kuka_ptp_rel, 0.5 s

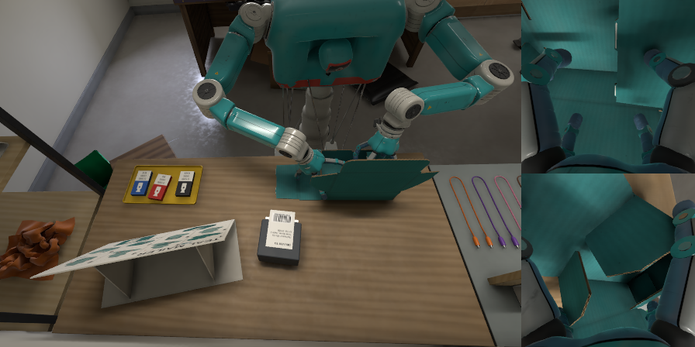R joints 68 42 -69 91 96 -58 -32, 478 -54 50, -3 54 -84, 5 84 54, 126, tips 0 -93 108, 82 0 118, 0 84 116, -94 0 111. L joints 72 38 -60 102 67 -84 26, 499 86 109, 28 -17 -95, -62 72 -31, 99, tips 0 56 123, 56 0 123, 0 -57 123, -57 0 123. Torso joints 406. Base. Camera 935 -213 810, -52 -6 -85, 0 100 -7

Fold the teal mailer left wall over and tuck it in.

R: PTP_REL {A1 0.03, A2 -0.05, A3 -0.02, A4 -0.03, A5 -0.03, A6 -0.01, A7 0.05}
L: PTP_REL {A1 1.84, A2 -4.77, A3 -10.36, A4 1.74, A5 -14.98, A6 -5.50, A7 11.14}
L: GRIP(98.9)
